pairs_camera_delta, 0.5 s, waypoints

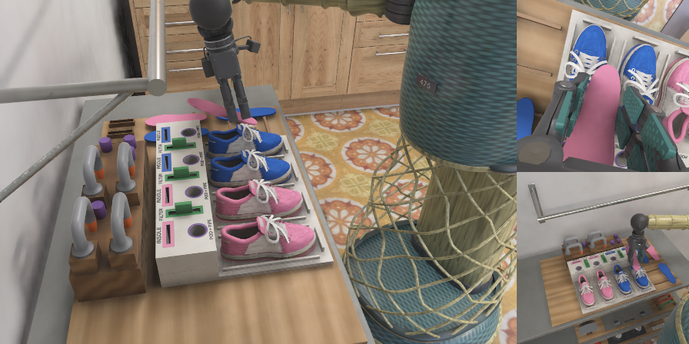R -49 -148 1071, 21 80 57, 14 55 -82, 44. Base. Camera 721, 0 -78 -63

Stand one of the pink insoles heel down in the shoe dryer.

position x=-62 y=+94 z=-166 rotation rx=-1.8 ry=-13.8 rz=+20.0 grip=-3 | base forward=+0 left=+0 turn_left=+0.0
